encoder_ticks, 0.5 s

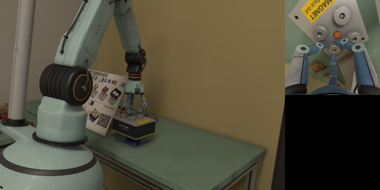R joints -17 19 117 -4 36 -94, 393 125 123, 1 1 -100, -40 92 0, 30, tips 0 -23 146, 22 2 145, -19 14 145. Torso joints 268. Base. Camera -477 -728 472, 72 66 -22, 68 -73 5
1856,2260,3380,2007,2457,978,30,0,-23,146,22,2,145,-19,14,145,268,0,0,2048

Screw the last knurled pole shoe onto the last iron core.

1856,2260,3379,2007,2458,954,29,0,-20,147,18,11,147,-23,14,146,268,0,0,2048
